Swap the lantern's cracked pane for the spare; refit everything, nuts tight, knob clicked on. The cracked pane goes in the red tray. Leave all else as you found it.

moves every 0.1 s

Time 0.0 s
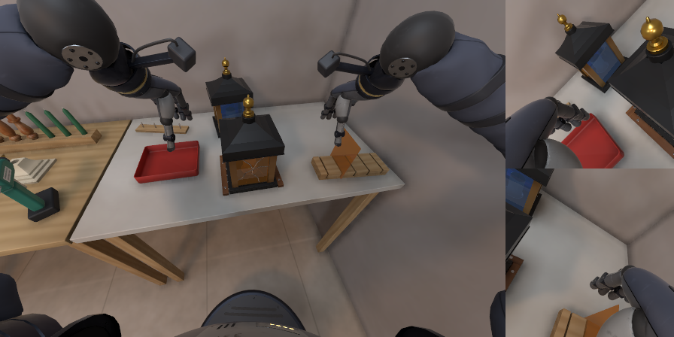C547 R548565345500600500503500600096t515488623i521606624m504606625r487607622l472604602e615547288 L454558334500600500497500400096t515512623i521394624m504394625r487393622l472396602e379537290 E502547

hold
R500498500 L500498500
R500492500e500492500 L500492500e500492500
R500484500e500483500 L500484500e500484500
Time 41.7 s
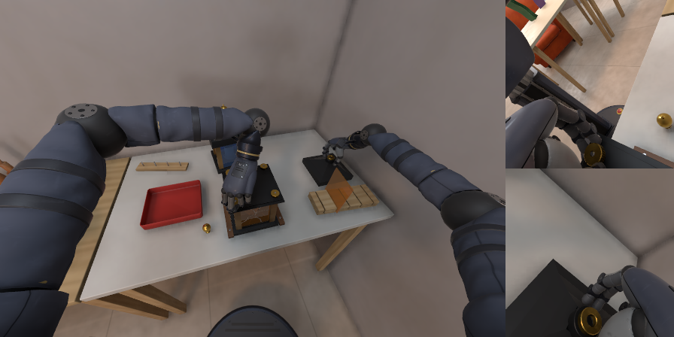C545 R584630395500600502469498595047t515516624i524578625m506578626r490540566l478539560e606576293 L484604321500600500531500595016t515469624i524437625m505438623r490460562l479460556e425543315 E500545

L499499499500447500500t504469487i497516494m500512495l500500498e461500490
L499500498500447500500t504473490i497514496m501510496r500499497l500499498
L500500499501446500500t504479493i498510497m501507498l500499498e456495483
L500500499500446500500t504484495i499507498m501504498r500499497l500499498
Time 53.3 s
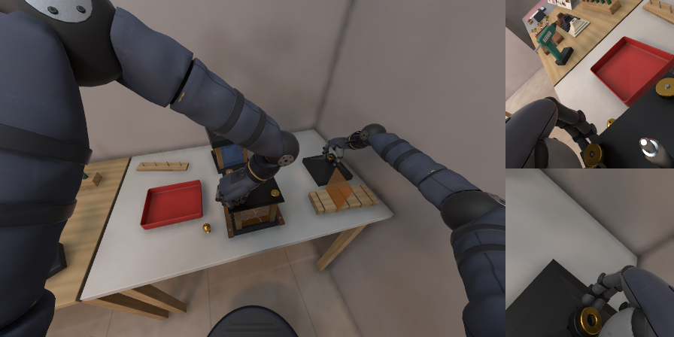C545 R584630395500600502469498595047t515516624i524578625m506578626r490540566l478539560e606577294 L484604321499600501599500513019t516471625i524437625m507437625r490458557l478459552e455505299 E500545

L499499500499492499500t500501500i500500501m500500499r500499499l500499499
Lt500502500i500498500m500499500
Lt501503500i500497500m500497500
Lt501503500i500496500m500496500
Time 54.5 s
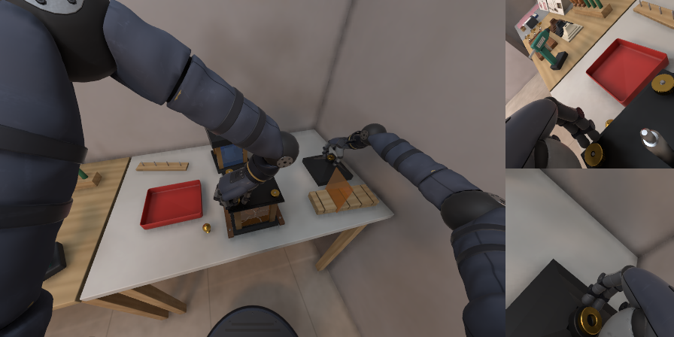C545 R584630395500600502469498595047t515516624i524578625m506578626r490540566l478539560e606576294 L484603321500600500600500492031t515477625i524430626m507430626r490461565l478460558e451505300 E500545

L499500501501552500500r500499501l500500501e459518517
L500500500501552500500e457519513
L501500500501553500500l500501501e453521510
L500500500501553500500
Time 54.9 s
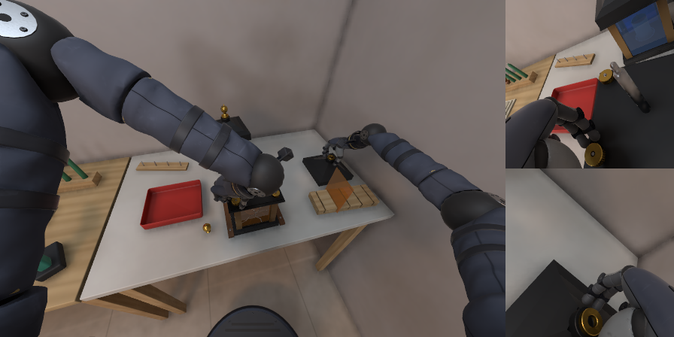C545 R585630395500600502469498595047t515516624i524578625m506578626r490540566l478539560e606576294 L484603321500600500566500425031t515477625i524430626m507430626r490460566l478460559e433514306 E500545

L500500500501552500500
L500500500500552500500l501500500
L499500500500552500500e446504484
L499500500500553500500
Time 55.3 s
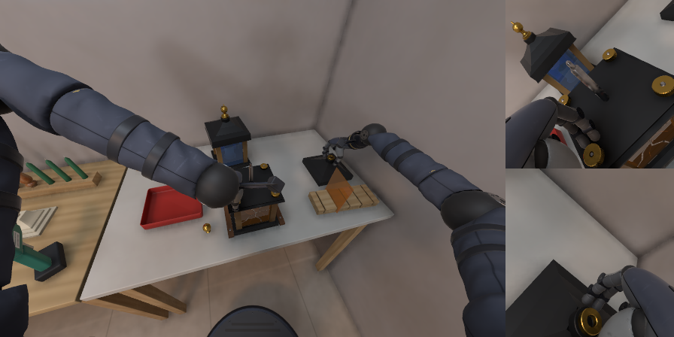C545 R585629395500600502469498595047t515516624i524578625m506578626r490540566l478539560e606576294 L485603321500600500494500400031t515477625i524430626m507430626r490460566l479461559e413516302 E500545

L499500500500553500500e451506478
L499500500500548499500
L500500500500543499500e478495482
L500500500499538500500
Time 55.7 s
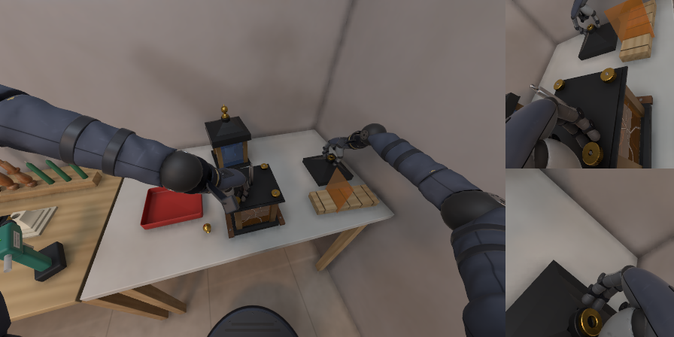C545 R585629395500600502469498595047t515516624i524578625m506578626r490540566l478539560e607576294 L485604320499600501430500428031t515477625i524430626m507430626r490460566l479461559e397517294 E500545

L500499501499530500500t500499500
L501499502500523499500
L500499502500521499500e495506501
L500499502500521499500e481529506
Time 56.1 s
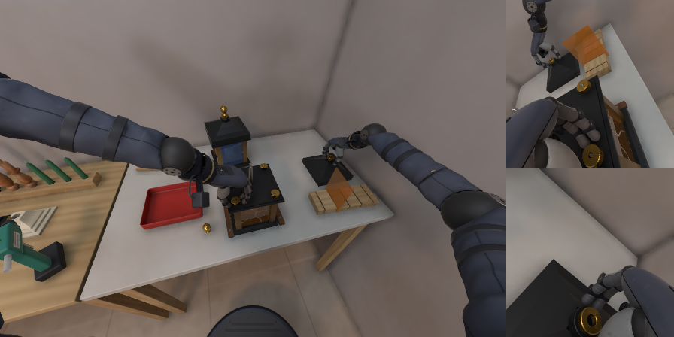C545 R584630395500600502469498595047t515516624i524578625m506578626r490540566l478539560e606576294 L484603321500600500408500460031t516476625i524430626m507430626r490460566l479461559e397512292 E500545

L499500501500522500500e475546509
L499501500500528500500e476558511
L499500500500534500500e484563513
L500500500500539500500e497556515
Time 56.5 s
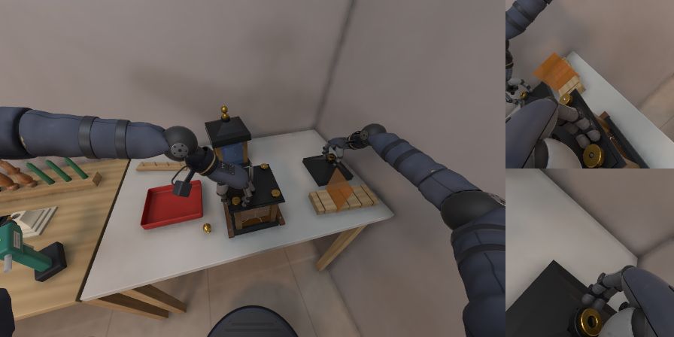C545 R585630395500600502469498595047t515516624i524578625m506578626r490540566l478539560e607576294 L485604321500600500400500492031t516476625i524430626m507430626r490460566l479461559e389535296 E500545

L500500500500545500500
L500500500500551500500
L501500500501553500500e535515525
L501501500501554500500
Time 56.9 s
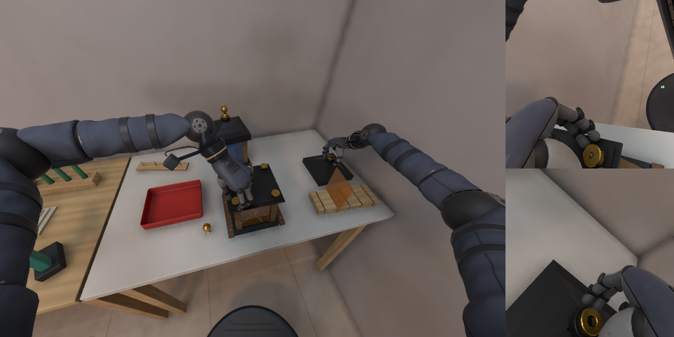C545 R585630395500600502469498595047t515516624i524578625m506578626r490540566l478539560e607576294 L484603321500600500423500564031t516476625i524430626m507430626r490460566l479461559e398548305 E500545

L501500500500553501500e545502523
L500500500500553501500
L500500500501553501500e545492516
L500501500501553501500t499494500i500507500m500506500
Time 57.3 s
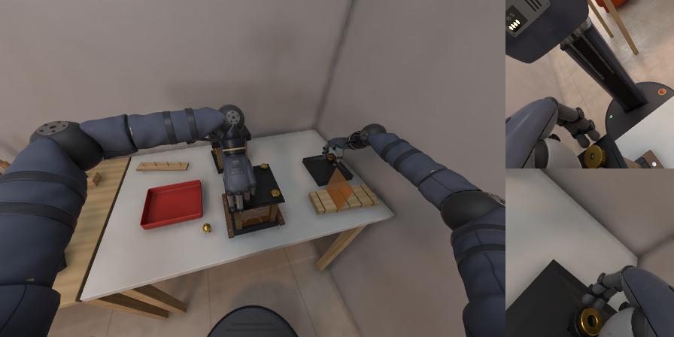C545 R585630395500600502469498595047t515516624i524578625m506578626r490540566l478539560e606577294 L484604321502600500491501600031t516476625i524430626m507430626r490460566l479461559e415549313 E500545

L500500501502553501500e542483509
L500500501501547501500t500497499i499503499m500503499e535480505
L500499500501528502500t501487496i499505498m499504498r500500499l500500499
Lt500499500i500501500m500501500r500500501l500500501
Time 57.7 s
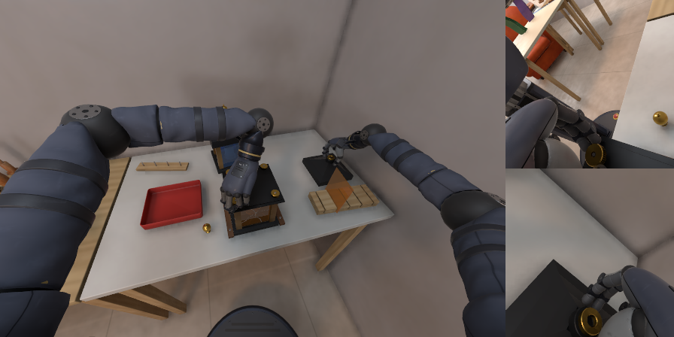C545 R584630395500600502469498595047t515516624i524578625m506578626r490540566l478539560e606577294 L485603321501600499550500586021t516472624i524436625m506436625r490460565l479461559e428543316 E500545

L498500500t500491498i499505499m500504499r499500500l500501500
Lt501478493i498512497m500509497r500500498l500500498
Lt503467487i498516494m499513494r500500497
Lt502473490i498512496m499510496r500500497l501500497
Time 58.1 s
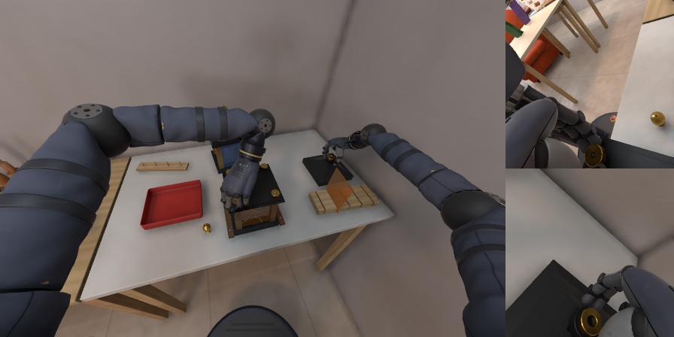C545 R585630395500600502469498595047t515516624i524578625m506578626r490540566l478539560e606577294 L485603321500600500551500586017t516471624i524438625m506439624r490460564l479461558e429543316 E500545

L499500500501485500500t501479493i499509497m500507497r500500497l501499498
L499500500501464500500t501484495i499507498m500504498r500500497l501499498e478501496
L499500499500450500500t501488497i499505499m500503499r500500497l500500498
L499500499500447500500t502492498i499503499m500502499r500500497l500500498e462499490
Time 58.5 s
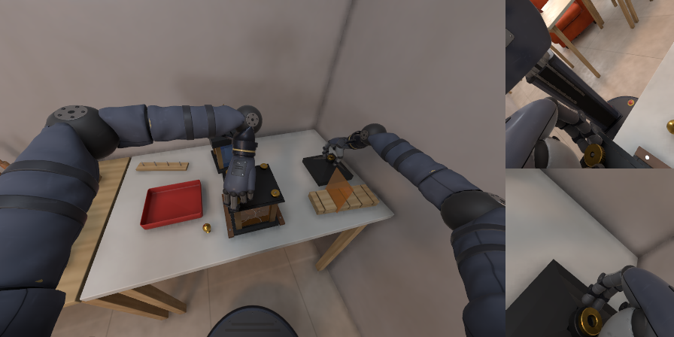C545 R585630395500600502469498595047t515516624i524578625m506578626r490540566l478539560e606576294 L484603321500600500510500599018t514471624i524438625m506438624r490460560l479460555e421544314 E500545

L499500499500447500500t503494499i499502500m500501500l500500498
L499500499500447499500t503495499i499501500r500499498l500499498e456497483
L499500499500447499500m500501500r500498499l500499499
L499500500500447499500t503496499r499499501l500500501e459491477
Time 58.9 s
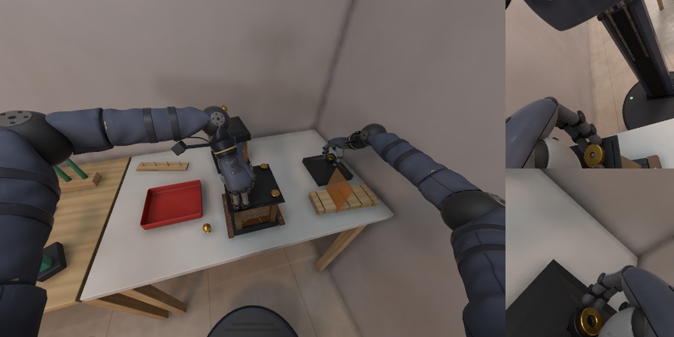C545 R585630395500600502469498595047t515516624i524578625m506578626r490540566l478539560e606577294 L484603321500600500438500578020t514472624i523437626m506437625r490459558l479459552e403543308 E500545

L500501500500446500500t503497499i500501499r499500502
L500501499501446500500r500500503l500501502e468479474
L500500499501452499500t502494499i500503499m500503499
L500499499501460499500t502489498i499505499m500505498r500499500e489467481
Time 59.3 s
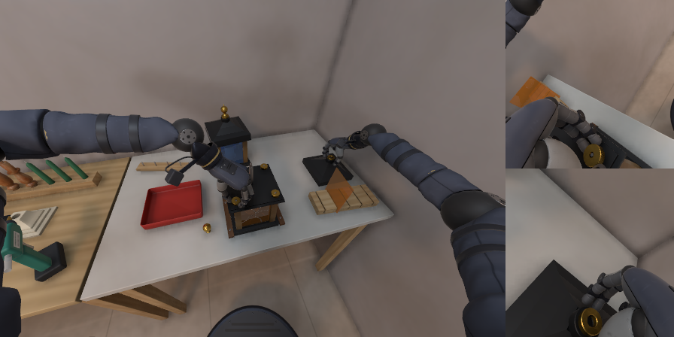C545 R585630395500600502469498595047t515516624i524578625m506578626r490540566l478539560e606577294 L485604321499600500402499522020t515472624i524437625m506436625r490459560l478460554e391535298 E500545

L500500500500465499500t503482495i499509498m500508497r500500498l501499499e505455485
L500500500500470499500t503479493i498510496m500510495r500499497l501499498
L500500500501476500500t502485496i499508498m500507497
L500500500501479500500t501491498i499505499m500504499r500499497l500499498e526458491
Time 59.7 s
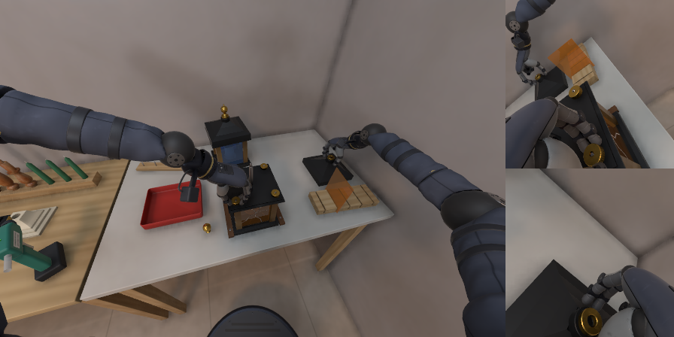C545 R585629395500600502469498595047t515516624i524578625m506578626r490540566l478539560e606576294 L484604321500600500405500470018t516470624i524438625m506437624r490458558l479459553e395516293 E500545

L500500499500480500500t501492498i499504499e520471494
L500500499499481500500t501493498m500503499e504495499
L500501499499479500500t502494499i499503499e488519506
L499501499500469500500t503495499i500502500m500503499r500500501l500500501e481540513
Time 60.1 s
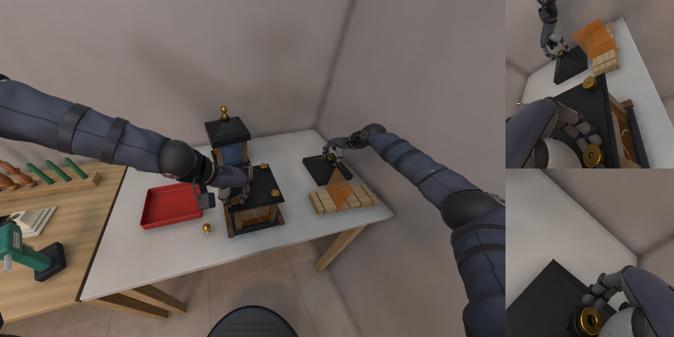C545 R584630395500600502469498595047t515516624i524578625m506578626r490540566l478539560e606576294 L484604321500600500417500444019t515471624i524438625m506436625r490457556l478458552e398513292 E500545

L499500500500458500500t503493498i500502499m500504498e490544520
L499500500500451500500t503494499i499503499
L500500500500448500500t502495499i499504499
L501500500500446500500t501492498i499506498m499506498e549496525
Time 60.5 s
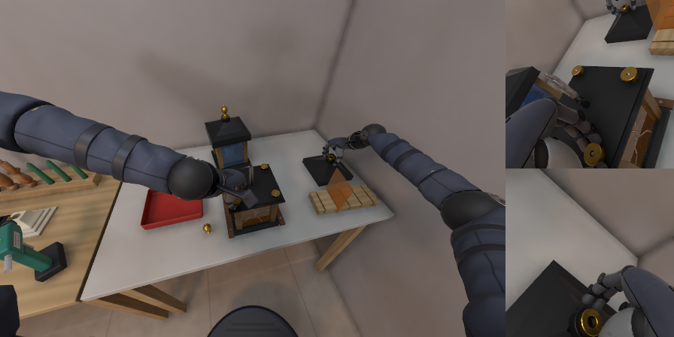C545 R585630395500600502469498595047t515516624i524578625m506578626r490540566l478539560e607577294 L485604321501600500469500405019t517471624i524436625m507436625r490457558l478458552e402524301 E500545

L500500500500446501500t501487496i499508497m499507497
L500500500500446501500i499507498r499500499l500500499e555497519
L500500499500446501500t502486496m500507498
L499500499500446501500t502484495i498507498m500507497e545501511
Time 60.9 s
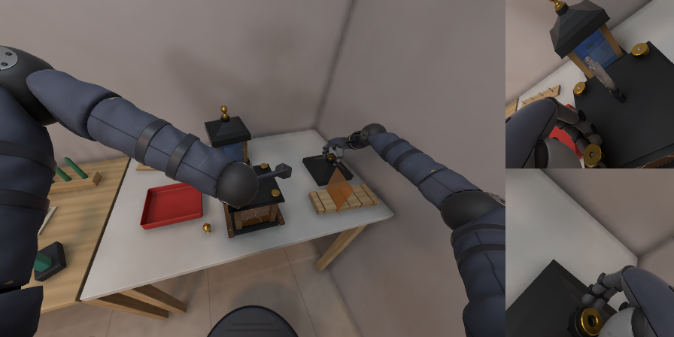C545 R585629395500600502469498595047t515516624i524578625m506578626r490540566l478539560e606576294 L485603321501600501536500407018t516471624i524438625m506438624r490457557l478458552e423523309 E500545

L499500500499447501500r500499499e539501507
L500500500499447501500t502486496m500507497
L499500499499447500500m500506498e528497501
L499500498498457500500e538464484
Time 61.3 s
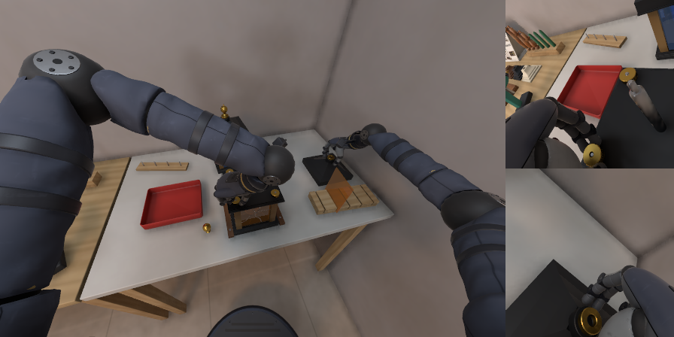C545 R585630395500600502469498595047t515516624i524578625m506578626r490540566l478539560e606576294 L484604321501600501595500467018t516471624i523438625m506438624r490457556l478458551e437523311 E500545

L500500499499468500500e543450473
L500499499499475500500e540460472
L500499499499477500500t501487497i499505499m500505498e534474476
L500500500499479500500t500492498i500504499m500503499e528483482
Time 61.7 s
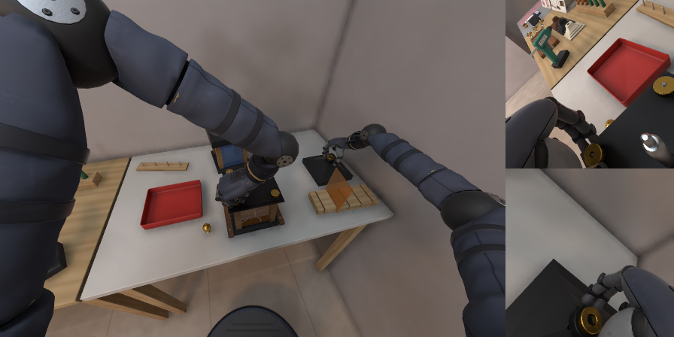C545 R584630395500600502469498595047t515516624i524578625m506578626r490540566l478539560e606577294 L484603321500600501600500508018t517471624i523437625m506438624r490457556l478458551e453506300 E500545

L500499500500487500500t500498500i500501500m500501500
Lt500501500i500499500m500499500
Lt501502500i499498500m500498500
Lt500503500i499497500m500497500
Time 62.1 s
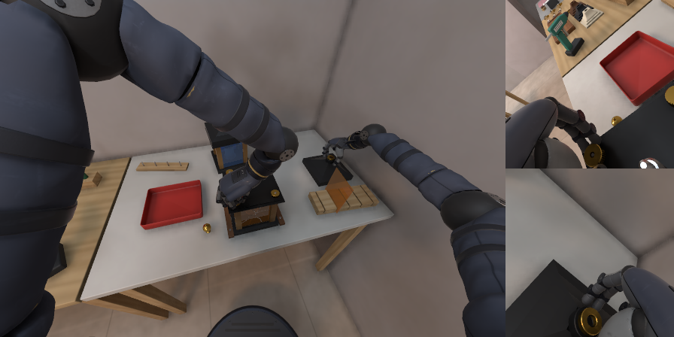C545 R585630395500600502469498595047t515516624i524578625m506578626r490540566l478539560e606577294 L485604321500600501598500520022t516473625i524436625m506436625r490457556l478458551e457504298 E500545

Lt500504500i500496500m500496500
hold
Lt500502500i500497500m500497500r500502503l500501501
Lt499500500i500498500r500501503l501503503
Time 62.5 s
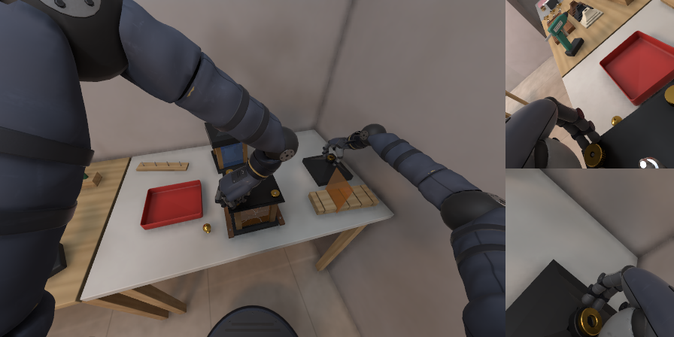C545 R585630395500600502469498595047t515516624i524578625m506578626r490540566l478539560e606577294 L485604321500600501598500519029t516476625i523432625m506432625r490457557l478459552e457504298 E500545

Lt499500500r500502506l500501504
L499500499500505500500m500499500r500501503l501501503
L499500499499524500500r500500502l501500502e483504507
L499500499499543500500r500500502l501500502e465514517
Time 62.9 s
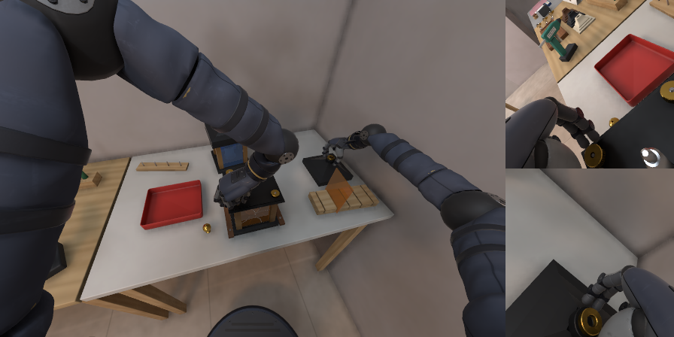C545 R585630395500600502469498595047t515516624i524578625m506578626r490540566l478539560e606577294 L484604321500600501599500513031t515476625i523431625m506431625r490459562l478461555e455504299 E500545

L499500500500552500500l500500502e458519519
L499500501501553499500r500500502e457519515
L501500500501553499500r500500502l500500502e456520512
L501500500501553500500e454519508
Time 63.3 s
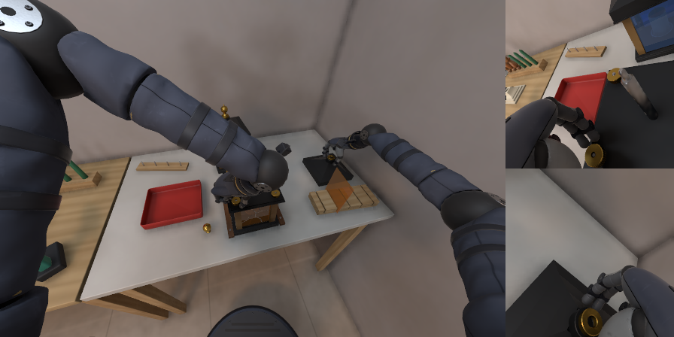C545 R585630395500600502469498595047t515516624i524578625m506578626r490540566l478539560e606576294 L484603321500600500575499434031t515476625i523431625m506430625r490459564l478461558e436512306 E500545

L500500500501552500500
L499500500501552500500r500501501l501500501
L500500500500553500500
L500500500500553500500e447504482
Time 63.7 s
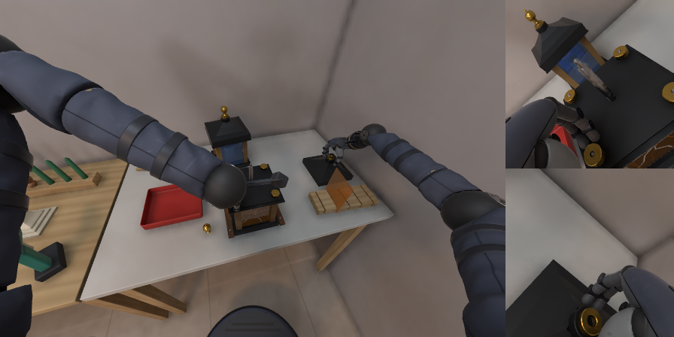C545 R585630395500600502469498595047t515516624i524578625m506578626r490540566l478539560e606577294 L485603321500600500507500400031t515476625i523431625m506430625r490460566l479461559e416516304 E500545

L499500500500553500500
L499500500500552500500e454505477
L499500500500546499500
L500500500500540499500e483492484
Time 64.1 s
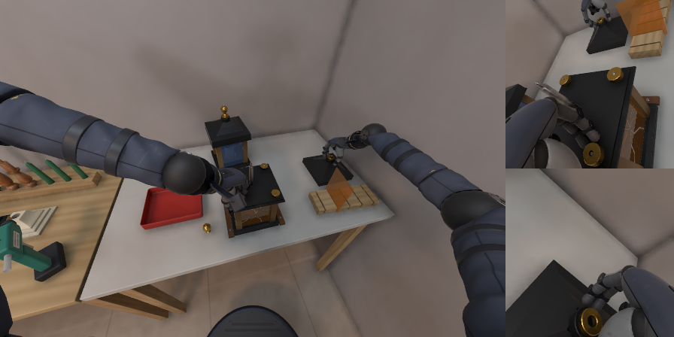C545 R585629395500600502469498595047t515516624i524578625m506578626r490540566l478539560e607576294 L485603321499600500437500422031t515476625i523431625m506430625r490460566l479461559e398517295 E500545

L500500501499535499500
L500499502499528500500
L500499502500523499500e503492496
L500499502501521499500e489515502
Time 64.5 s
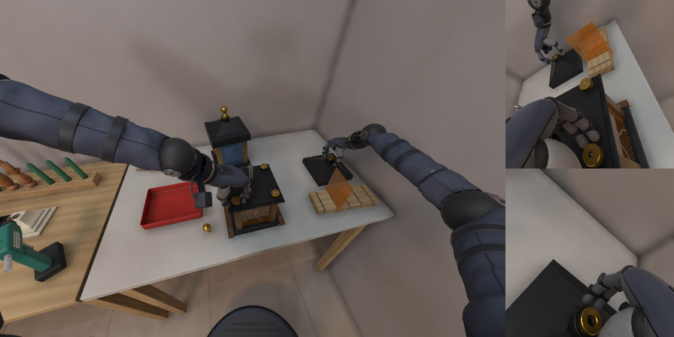C545 R585630395500600502469498595047t515516624i524578625m506578626r490540566l478539560e606577294 L484603321499600500412499453031t515476625i523431625m506430625r490460566l479461559e398512292 E500545

L500500501501520500500e478536507
L499500500500522500500e476548509
L499500500500530500500e479558511
L500500500500537500500e488563514
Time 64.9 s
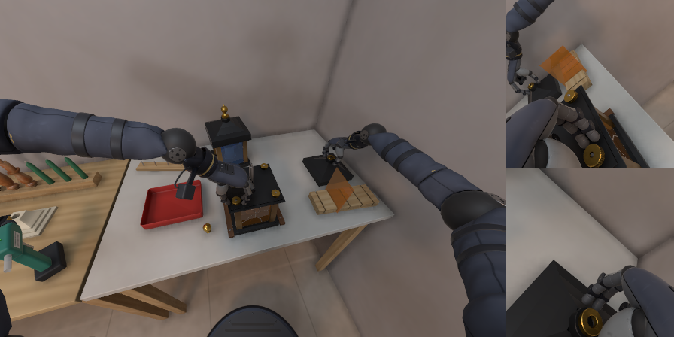C545 R585629395500600502469498595047t515516624i524578625m506578626r490540566l478539560e607576294 L485603321500600500401500490031t515476625i523431625m506430625r490460566l479461559e390530295 E500545

L500501500500542500500e502555517
L500501501500547500500
L500500500500552500500
L501500500500554500500e538510525
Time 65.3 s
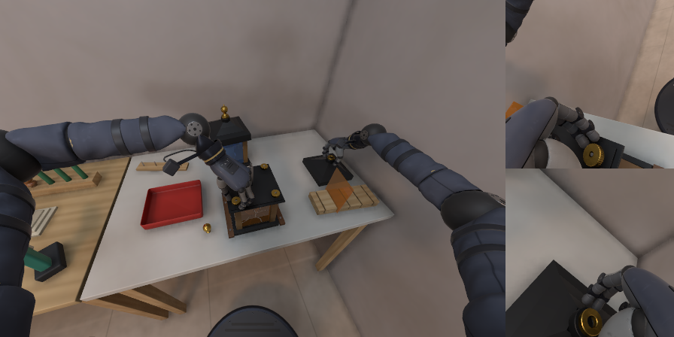C545 R585630395500600502469498595047t515516624i524578625m506578626r490540566l478539560e607577294 L484603321500600500416500554031t515476625i523431625m506430625r490460566l479461559e395548304 E500545

L501500500501554501500
L501499500501554501500
L501500500501553501500t500494500i500505500m500504500e546499519
L500501500501553501500
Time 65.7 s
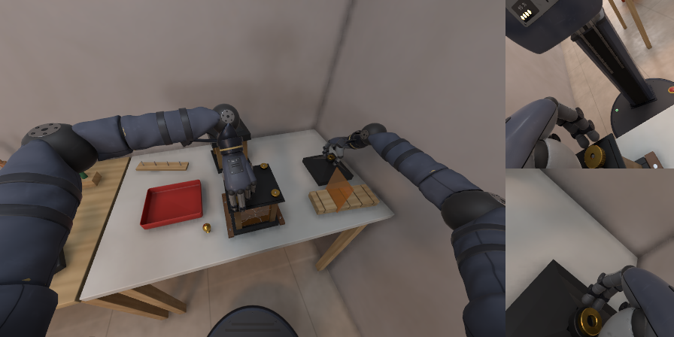C545 R585629395500600502469498595047t515516624i524578625m506578626r490540566l478539560e606576294 L484603321501600500470501595031t515476625i523431625m506430625r490460566l479461559e412550312 E500545

L500500500501544501500i500505500m500504500
L500500500501524502500t500496499i500502500m500501500
Lt500482494i499507497m500506497r500500498l500500498
Lt502469488i498513495m500512495r500500497
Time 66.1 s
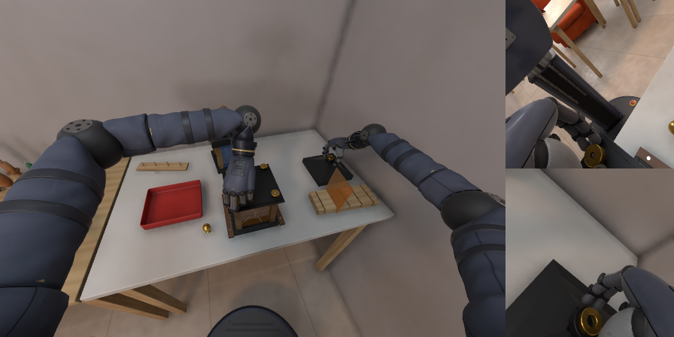C545 R585630395500600502469498595047t515516624i524578625m506578626r490540566l478539560e606577294 L484603321501600500519500598022t516473625i523436625m506435625r490460566l479461559e421550315 E500545

Lt503468487i498514495m499512495r500500497l501500497
L500499499501490500500t504465484i498516494m499513494r500500497e493496498
L500499498501470500500r500500497l501499498
L500499498500453500500t503468486i498515495m500512495r500500497l500500498e464500489
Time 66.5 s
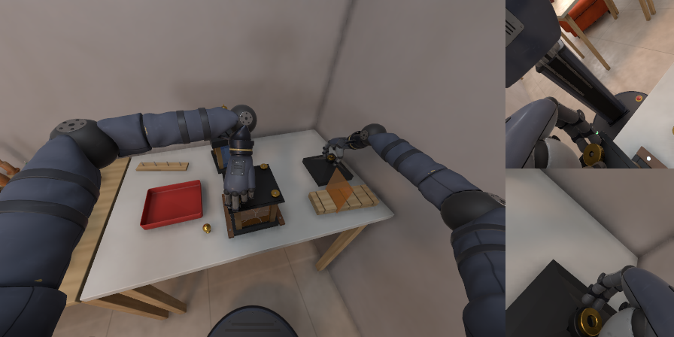C545 R585630395500600502469499595047t515516624i524578625m506578626r490540566l478539560e606576293 L484603321500600500509500600017t516469624i524437624m505437624r490460562l479461556e417550314 E500545

L500499498500447500500t502471488i498513496m500511496r500500497l500500498
L501499499500446500500t501475490i498510496m500509496l500500498e456496481
L501499499500446500500t501481494i499507498m500506498r500499497l500499498
L501500499501446500500t500486495i499505498m500504498l500499498e458489475
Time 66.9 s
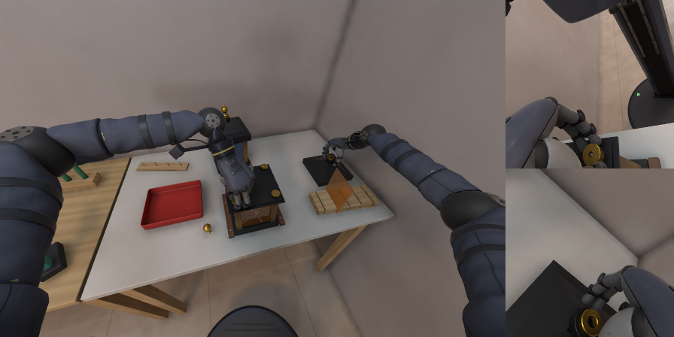C545 R585630395500600502469498595047t515516624i524578625m506578626r490540566l478539560e606577294 L484604321499600500430500571017t516469624i524438625m506436624r490460559l479460553e400549307 E500545

L501500499501446499500t500491497i499503499m500502499r500499498l500499498
L500499500500450499500t500492498i499502500r500499498e470482476
L501499500500457499500t501487497i499505499m500505499l500499499e482473481
L501500500500462499500t502478492i498510496m500510496r499498500
